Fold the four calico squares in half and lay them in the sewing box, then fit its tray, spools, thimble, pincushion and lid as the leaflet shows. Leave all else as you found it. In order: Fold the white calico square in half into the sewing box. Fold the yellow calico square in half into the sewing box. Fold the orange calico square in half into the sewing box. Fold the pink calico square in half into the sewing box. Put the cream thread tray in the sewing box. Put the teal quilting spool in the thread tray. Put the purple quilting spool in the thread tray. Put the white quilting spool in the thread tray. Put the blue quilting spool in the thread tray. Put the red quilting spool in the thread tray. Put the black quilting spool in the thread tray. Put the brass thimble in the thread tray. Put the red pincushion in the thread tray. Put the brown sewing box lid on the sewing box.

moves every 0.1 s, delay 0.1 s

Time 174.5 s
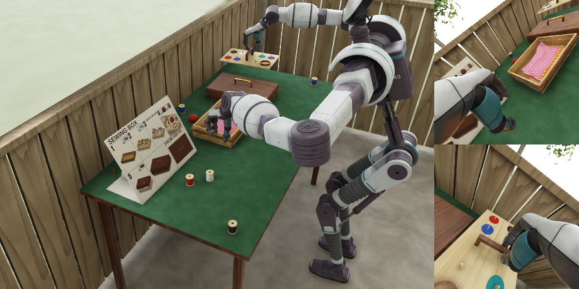C535 R550744848500600500409500542008t522540652i531568654m506569654e686686812 L502750619500600500562500421056t521480653i530404655m506404655e568675497

R494497482500494500500
R492496477499491501500e499499500
R490496472499489501500e497499500
R489496468499489500500e495499500
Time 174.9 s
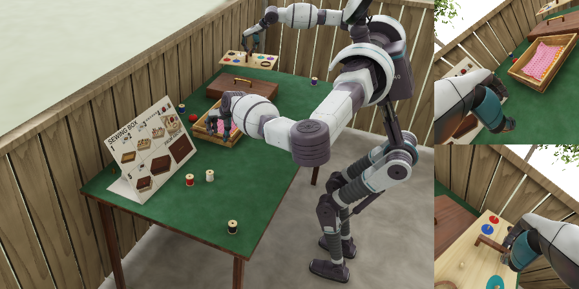C535 R547743839500600499405500531008t522540652i531568654m506569654e685686812 L502750619500600500562500421056t521480653i530404655m506404655e568675497

R489497466498489500500e494501500
R488496467498488501500e493503500
R488496467498488501500e491502500
R489496467498488500500e490501500
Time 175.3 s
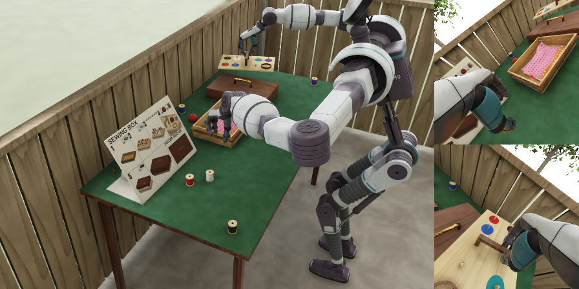C535 R542741825499600498401499514008t522540652i531568654m506569654e683687812 L502750619500600500562500421056t521480653i530404655m506404655e568674497

R490497466499488500500
R489498466498488500500t504530488m500489494
R489498466498488501500
R489498467498488501500
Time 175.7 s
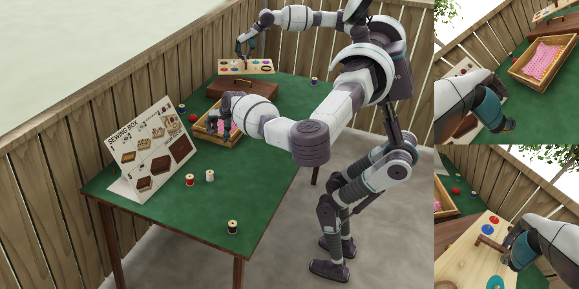C535 R538741810499600497400499496007t522540652i531568654m506569654e678688812 L502750619500600500562500421056t521480653i530404655m506404655e568675497

R490498467499489500500
R490498466499489500500e485501499
R490499466499489500500e485501499
R490499466499490500500e482504498
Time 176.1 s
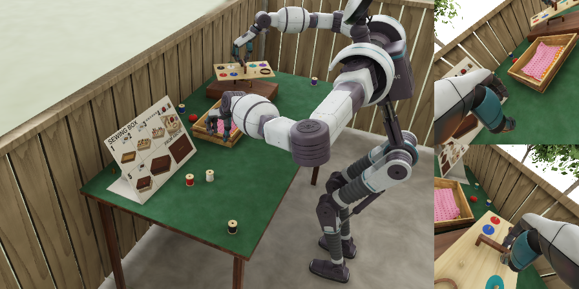C535 R533740795499600496402498479007t522540652i531569654m505568653e672689811 L502750619500600500562500421056t521480653i530404655m506404655e568674497

R490500466499490499500e483504498
R490499466499490500500e483502498
R490499466499490500500
R491499466500490500500
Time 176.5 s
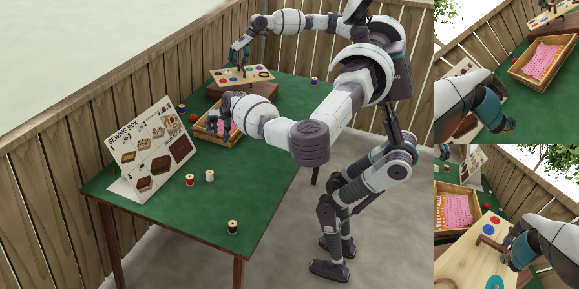C535 R529741781500600496406499465007t522540652i531569654m505568653e665691810 L502750619500600500562500421056t521480653i530404655m506404655e568675497

R491500466500490500500
R490500466499490500500
R490500466499490499500
R490500466499491499500e478502495
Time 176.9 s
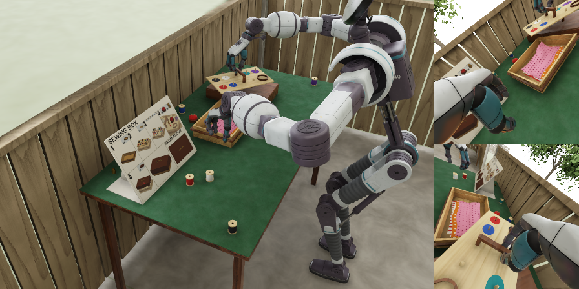C535 R525741766501600496413498451007t522540652i531569654m505568653e657693809 L502750619500600500562500421056t521480653i530404655m506404655e568675497

R490499466499490500500e478501494
R490499466500490500500
R490499466500490500500
R491501466499490500500
